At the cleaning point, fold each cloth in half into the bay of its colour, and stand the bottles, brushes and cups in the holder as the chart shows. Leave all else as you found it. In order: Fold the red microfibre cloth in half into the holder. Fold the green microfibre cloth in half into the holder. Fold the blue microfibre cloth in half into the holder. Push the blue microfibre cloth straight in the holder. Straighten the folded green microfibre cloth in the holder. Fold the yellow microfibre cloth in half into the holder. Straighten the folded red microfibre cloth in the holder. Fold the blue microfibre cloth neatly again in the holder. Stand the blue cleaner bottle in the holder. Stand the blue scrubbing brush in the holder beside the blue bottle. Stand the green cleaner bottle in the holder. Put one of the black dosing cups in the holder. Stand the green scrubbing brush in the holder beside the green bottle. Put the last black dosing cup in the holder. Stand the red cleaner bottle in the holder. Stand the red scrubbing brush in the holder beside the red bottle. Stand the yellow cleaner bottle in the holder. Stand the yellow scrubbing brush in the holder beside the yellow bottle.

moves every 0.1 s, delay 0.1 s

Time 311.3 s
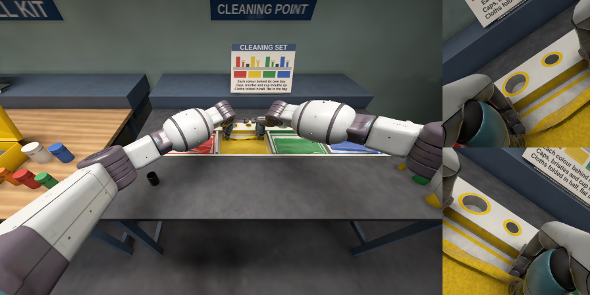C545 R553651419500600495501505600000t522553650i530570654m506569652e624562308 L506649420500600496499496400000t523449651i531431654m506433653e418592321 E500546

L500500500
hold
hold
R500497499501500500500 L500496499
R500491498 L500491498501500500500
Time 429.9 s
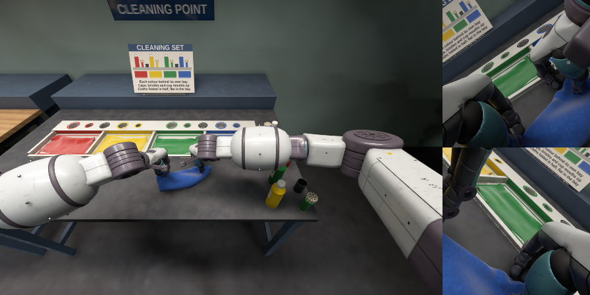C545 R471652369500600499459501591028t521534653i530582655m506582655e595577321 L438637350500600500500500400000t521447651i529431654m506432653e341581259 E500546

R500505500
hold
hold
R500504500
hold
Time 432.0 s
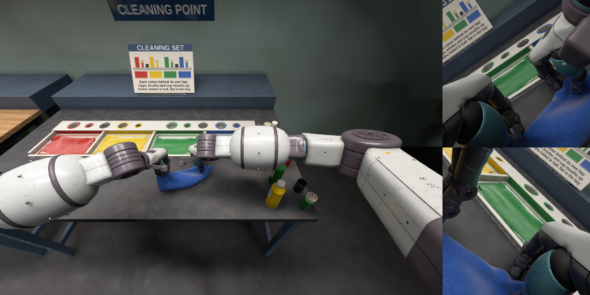C545 R471653369501600498459502591024t521536654i530579655m506580655e594577321 L438637350500600500500500400000t521447651i529431654m506432653e341581260 E500546

Rt502517495i500491497m500495498
hold
Ri500496499m500497499
R500502500
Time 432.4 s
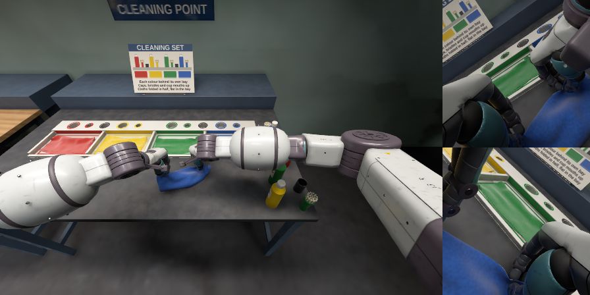C545 R471653369501600498459502591004t523549650i530572652m506575653e594577321 L438637350500600500500500400000t521447651i529431654m506432653e341581260 E500546

R500503500m500499500
Rm500499500
Rt500504499
R500504500i500497500
Rm500499500
hold
Rt500504499
Rt500503500i500499500
Rt500501500
Rt500502500
hold
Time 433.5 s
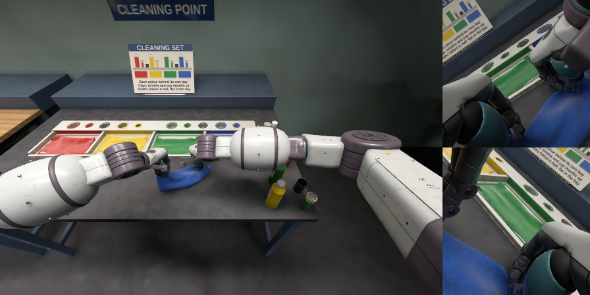C545 R471653369501600499459501591002t522550651i530571653m506573653e594578321 L438637350500600500500500400000t521447651i529431654m506432653e341581260 E500546

R501504500t500505499i500497499m500498500
Rt501512496i500492497m500496499
Rt501513496i500491497m500496499
R500504500500500500500m500496499
Ri499490497
Rt501513495
Ri499489497m500497499
R501504500m500496499
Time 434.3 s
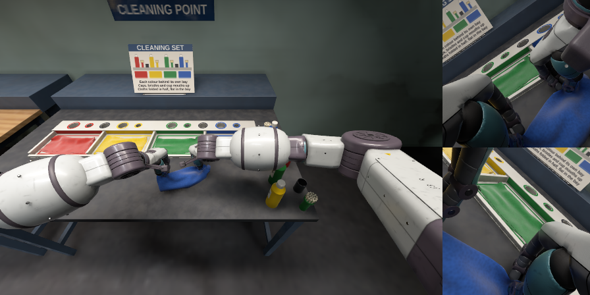C545 R471653369501600499459501591000t522551651i529571653m506570653e594578321 L438637350500600500500500400000t521447651i529431654m506432653e341581260 E500546

hold
Rt501514495i500489496
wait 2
R501501499t501515495 L499500501
R502497499m501496499 L499499502
R502490499500501500500i500488496 L498497503499500500500
R503482498500502500500 L498495503
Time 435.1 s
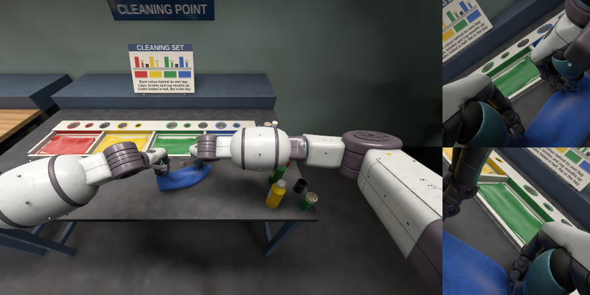C545 R472653369501600499459501591000t522552651i530571654m506569653e595578321 L438637350500600500500500400000t521447651i529431654m506432653e341581259 E500546

R504478497500502500500t501515494m500496498 L498493503
R505478496500503500500i499487495e505487502 L498492504
R505479496500504500500 L498491505500501500500
R505479496500505500500m500496498 L499490506
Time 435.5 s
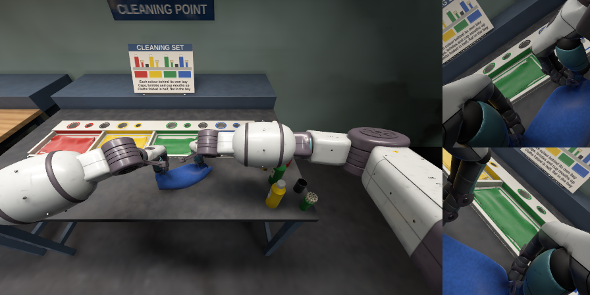C545 R473646368500600499461501592000t522552652i530570654m506568653e597574321 L437635351500600500500500400000t521447651i529431654m506432653e341580260 E500546

R506480495500506500500 L500489506500502500500
R507479495500507499500 L500488506500502500500
R507479494500507499500 L500487506500502500500
R507480494500506500500e503489502 L500487507
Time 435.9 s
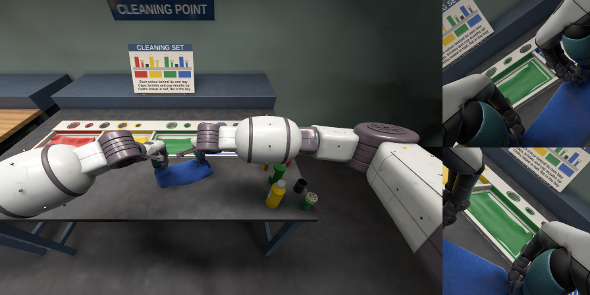C545 R475636366500600500470500595000t522552652i530570654m506568653e598571321 L437630354500600500497500400000t521447651i529431654m506432653e341578261 E500546

R508481494500506500500 L502488507500502500500
R511482495500506499500 L505488506
R512483495499505499500 L508488506500502500500
R514483496499505500500 L511487507500502500500
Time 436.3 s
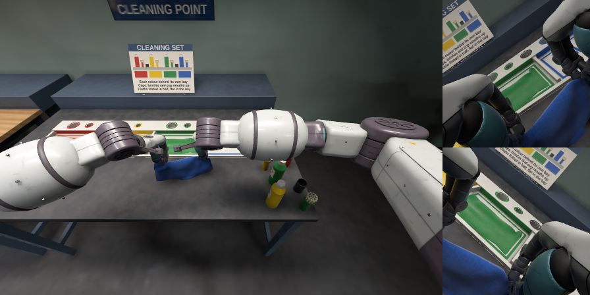C545 R479629364500600500478500598000t522552652i530570654m506568653e600568321 L438625356500600500495500400000t521447651i529431654m506432653e341577264 E500546

R515484496500505500500 L513488507500502500500
R516485496500504500500 L514487507500502500500
R516486496500504499500e511490497 L514487506
R516486496500504499500e511489497 L514487506500502500500
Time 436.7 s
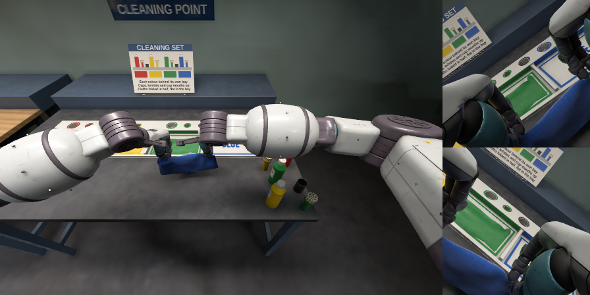C545 R485622362500600500485500599000t522552652i530570654m506568653e605565320 L442620359500600500492500400000t521447651i529431654m506432653e344578269 E500546

R514488496500504500500e510491497 L512489506
R511491497499503500500 L510492504
R507494499 L506496502500501500500
hold
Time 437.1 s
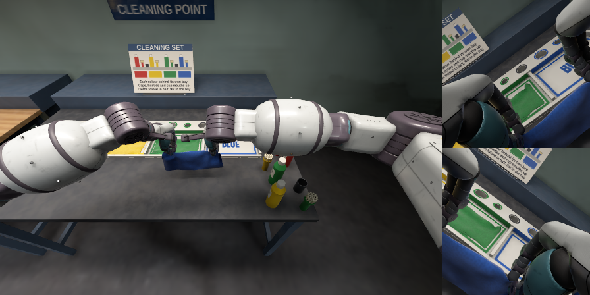C545 R490617360500600500490500599000t522552652i530570654m506568653e609562318 L447615361500600500491500400000t521447651i529431654m506432653e348579275 E500546

L500500501
Le499496501
hold
hold
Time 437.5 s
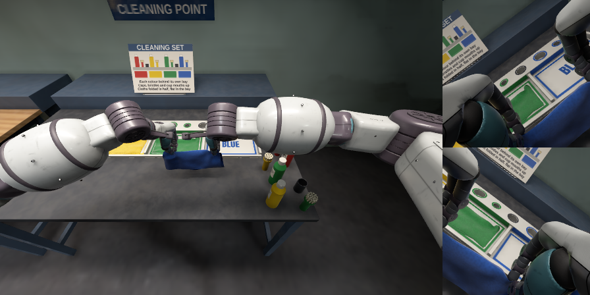C545 R491616360500600499490501600000t522552652i530570654m506568653e609561318 L448615361500600500490500401000t521447651i529431654m506432653e348579275 E500546

hold
hold
hold
R504500500 L505500500
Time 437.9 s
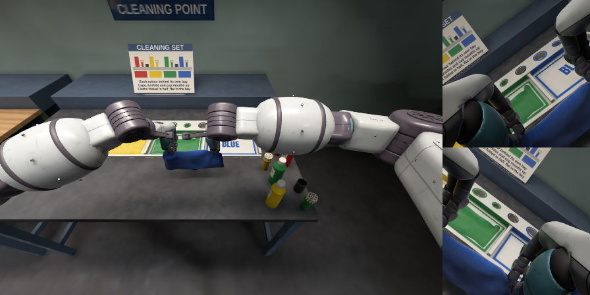C545 R491616360500600499490501600000t522552652i530570654m506568653e609561318 L448614362500600500490500401000t521447651i529431654m506432653e348578275 E500546

R510501501 L510501501
R517501502501501500500 L517502502
R522502502 L521502502
R524502502 L524502502
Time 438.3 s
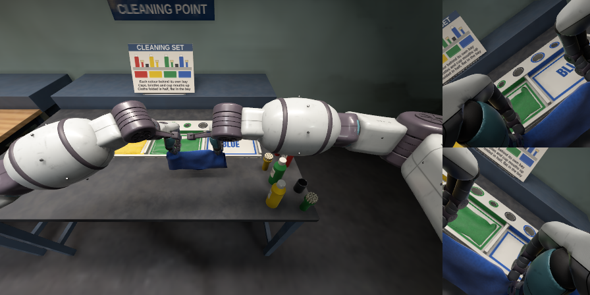C545 R496616361500600500491500600000t522552652i530570654m506568653e612561316 L453615362500600500490500401000t521447651i529431654m506432653e350580278 E500546

R524502502e521496486 L524502503
R523501502e521495486 L524502503
R523501503e520495486 L523502503
R523504504e519498486 L523505503
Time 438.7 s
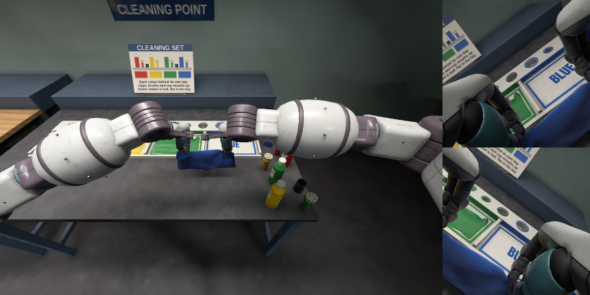C545 R505617362500600500491500600000t522552652i530570654m506568653e621561311 L462616363500600500490500401000t521447651i529431654m506432653e357585285 E500546

R522504505 L522505505500499501500
R521506507 L521506508
R520507509499500500500 L520508509499500500500
R519509511498500500500 L519509511498500500500
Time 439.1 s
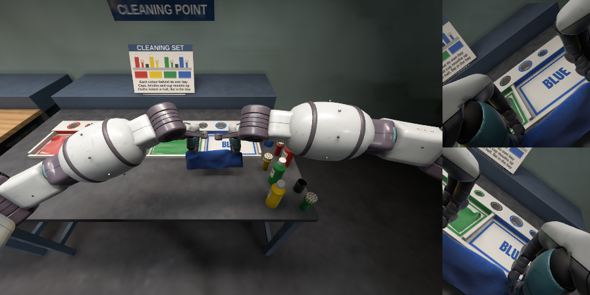C545 R514620364500600500491500600000t522552652i530570654m506568653e628560305 L471618366499600499491499400000t521447651i529431654m506432653e365589291 E500546

R517510512498500500500 L518510512498500500500
R517511513498500500500 L518510513
R518510514498500500500e508498494 L517510513499500500500
R516509514498500500500e506497496 L516510514498500500500e517503514
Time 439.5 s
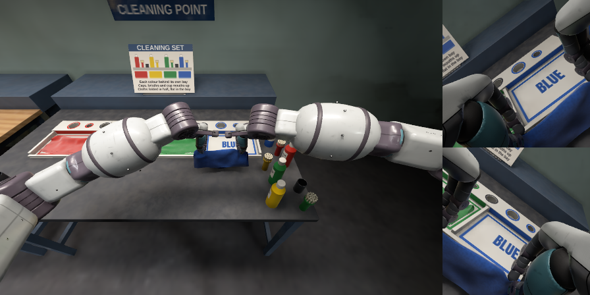C545 R521624369500600497491503600000t522552652i530570654m506568653e632561302 L478623370499600497490497401000t521447651i529431654m506432653e373592297 E500546

R514509515498500500500 L514510515497500500500
R511509518497500500500 L511509518498500500500
R510511519497500500500 L510511519498500500500
R509510520497500500500 L508510520497500500500
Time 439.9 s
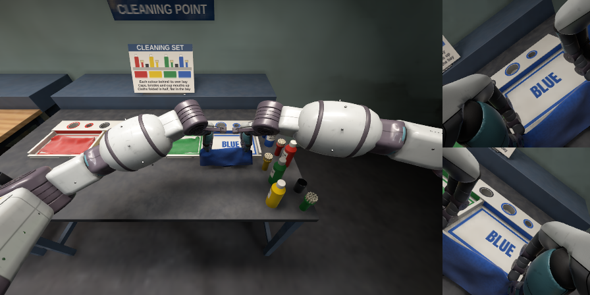C545 R526627375501600493491507599000t522552652i530570654m506568653e633560300 L483626376499600493490493401000t521447651i529431654m506432653e380593302 E500546

R508510520497500500500 L508510521497500500500
R507509521498500499500 L507510521498500500500
R506510521498500499500e493499506 L507511521498500500500
R506510521498500500500e493499506 L505510521498500500500
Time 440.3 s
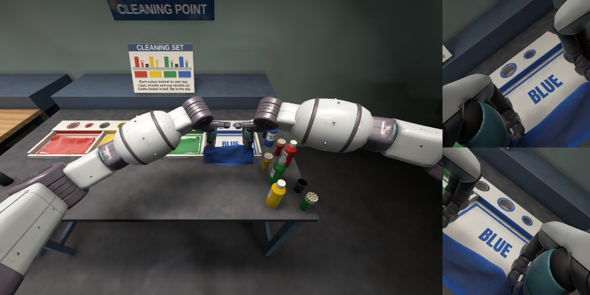C545 R530631383501599489491511599000t522552652i530570654m506568653e631561302 L487630384499599488490488401000t521447651i529431654m506432653e386594306 E500546

R505510521e493501506 L504510521
R504512520499500500500e492504507 L503512520499500501500
R503511521 L504511521
R503510521499500500500 L504510521500500500500
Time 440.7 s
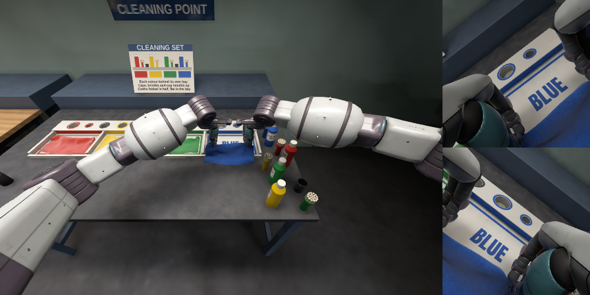C545 R532635391502599486491514599000t522552652i530570654m506568653e628561305 L488635393498599486490485402000t521447651i529431654m506432653e392594309 E500546

R503512520 L503512520e511498506
R503511521501500500500 L502512520
R503511521 L502511521
R502512520502500500500 L501513520502500499500
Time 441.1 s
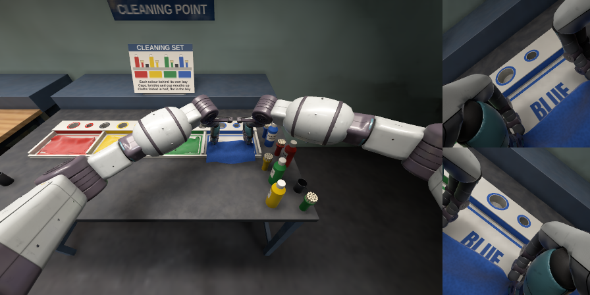C545 R533640400502599486491514599000t522552652i530570654m506568653e624563308 L490639401498599485490485402000t521447651i529431654m506432653e397594312 E500546

R502512520502500500500 L502512520
R502512520503500500500 L501512520503500500500
R501512520 L501511520503500500500
R501512520503500501500e490504506 L501512519503500500500
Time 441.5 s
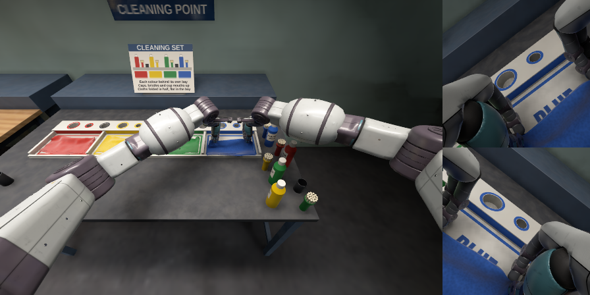C545 R534645408502599488490512599000t522552652i530570654m506568653e620566310 L490644409498599488490487401000t521447651i529431654m506432653e402595314 E500546

R501510520503500501500 L500511519503500500500
R501508516503500500500 L500509516503500500500
R500506511503501500500 L500506512503500499500
R500503506 L500503506
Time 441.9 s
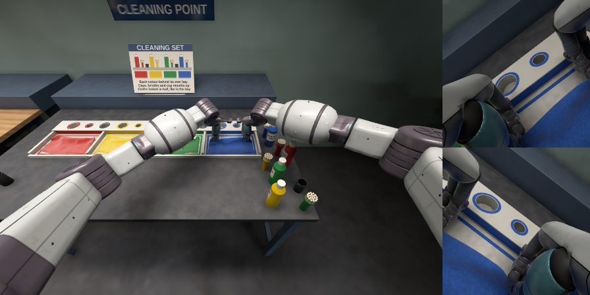C545 R534649415501600491490509599000t522552652i530570654m506568653e616568312 L491649417498600491490490401000t521447651i529431654m506432653e406595315 E500546

R500501502501500500500
hold
L500500500
hold
R500501501 L500500501501500500500
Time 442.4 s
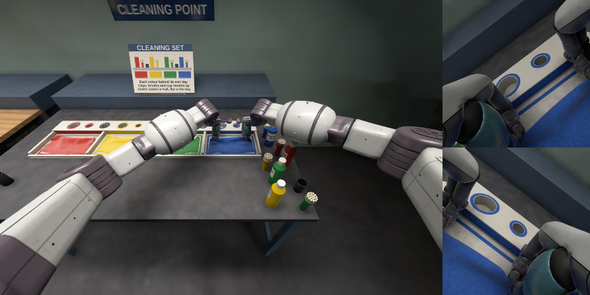C545 R534650417501600492491508599000t522552652i530570654m506568653e615569313 L491649418499600492490492401000t521447651i529431654m506432653e406596315 E500546

R499501503501500500500 L500501502
R498502504502500500500 L499502503502500500500
R498502504502500501500 L499502504502500500500
R499502503502500501500 L499501503502500500500
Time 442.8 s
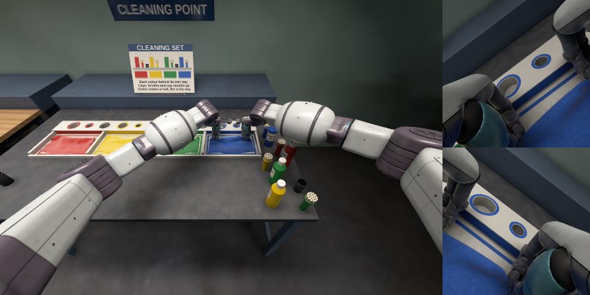C545 R534650418501600494491506599000t522552652i530570654m506568653e615569313 L490649419499600494490494401000t521447651i529431654m506432653e406596315 E500546

R499501502 L500500502
hold
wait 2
Rt501513495i499489496m500497499 Lt502488496i500511496m500503499
R501500499t500504498i500495498m500501500 Lt501497499i500505498m500499500
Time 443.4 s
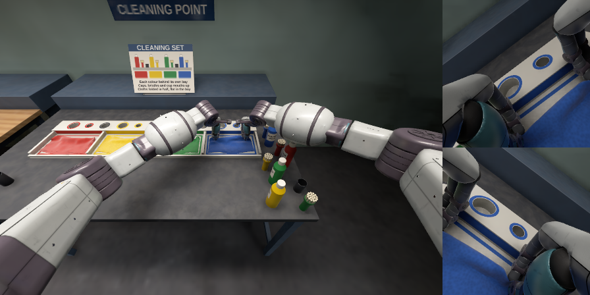C545 R533650418500600495491505599000t522552652i530570654m506568653e615570313 L490649419499600495490495401000t521447651i529431654m506432653e406596315 E500546

Rt500494501i500501500m500505501 L500501499t500507501i500498500m500495501
R500500499t500490501i500504500m500506501 Lt500511502i500495500m500494501
Rt500490502i500505501m500505501 Lt500512502i500494500m500494501
Ri500503501m500502501 Lt500507502i500496501m500497501
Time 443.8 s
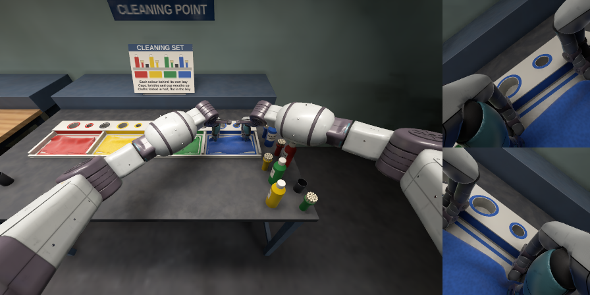C545 R533650418500600495491505599007t522545652i530572654m506573654e615570312 L490650419499600495490495401006t521455652i529428654m506427654e406597314 E500546

Rt500496500i500503500m500503500 L500499500t500504501i500497501m500497501
R500499499t500498500i500502500 Lt500502500i500498500
Rt500498500i500503500m500503500 L500498499t500502500i500497500m500497500
R500499499t500498500m500502500 Lt500502500
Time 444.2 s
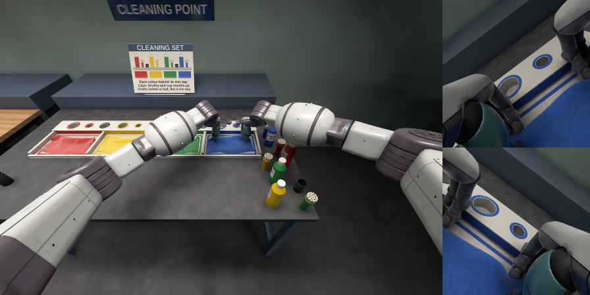C545 R533650418500600495491505599016t522540653i530576654m506576654e615570312 L490650419499600495490495401016t521460653i530424654m506424655e406597314 E500546

R500499499 L500499499
Ri500501500 Lm500499500
hold
hold
R500497503 L501496502501500500500e498496502
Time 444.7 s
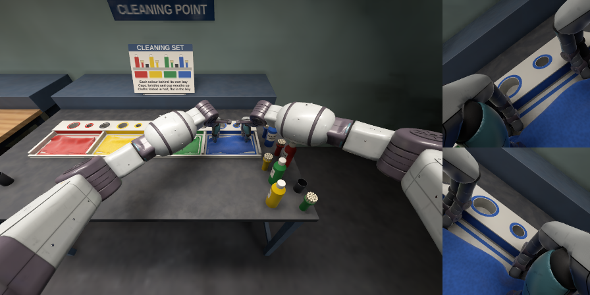C545 R533650418500600495491505599020t522538653i530578655m506578654e615570312 L490649419499600495490495401019t521462654i530422655m506422655e406597314 E500546

R500493506502500500500 L501492505502500500500
R500488509503499500500 L500487509503500499500
R500485510503499500500 L500485509503501499500
R500482509502500500500 L499482509503500500500
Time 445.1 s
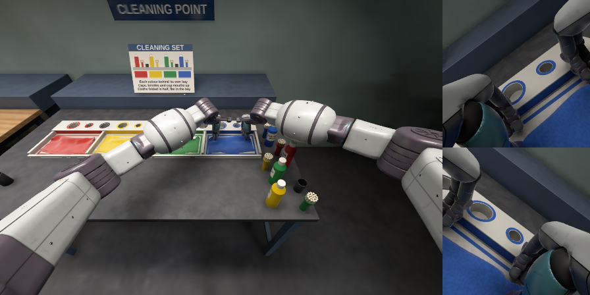C545 R533647420500600498490502599020t522538653i530578655m506578654e615569312 L490645421500600498490498401019t521462654i530422655m506422655e405595315 E500546

R499481506e500489503 L499481506502500500500
R499480501501500500500e503488502 L499481502
R499480497 L499480497
R499482492 L499482492
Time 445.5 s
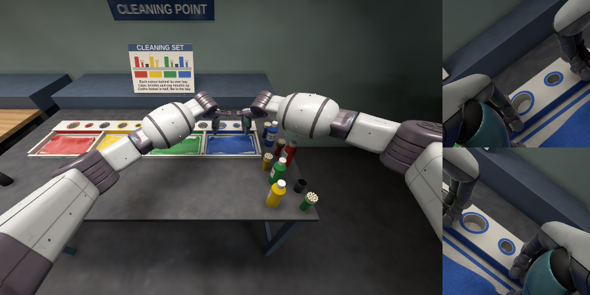C545 R533639422500600500490500599020t522538653i530578655m506578654e615565313 L490638423500600500490500401019t521462654i530422655m506422655e405592316 E500546

R499482490 L499483489
R498484486 L497485486
R498486483 L497486484e488495497
R498487482 L498487482e487495496
